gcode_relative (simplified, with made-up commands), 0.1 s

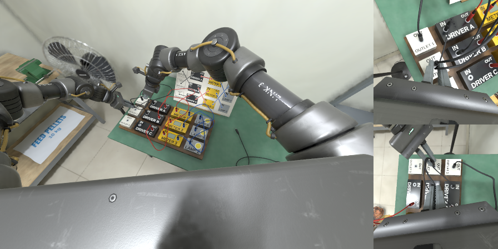R 617 179 194, 11 49 -87, 98 -21 0, 3. L 637 296 100, 23 -49 -84, -90 -43 -1, 11. Base. Camera 118 -5 729, 48 -5 -87, -9 -100 0

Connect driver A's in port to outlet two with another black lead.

T1 G91 G1 X0.0 Y0.0 Z0.0 A0.0 B0.0 C0.0 S0.0
T2 G91 G1 X0.0 Y0.3 Z-3.9 A0.0 B0.0 C0.0 S0.0
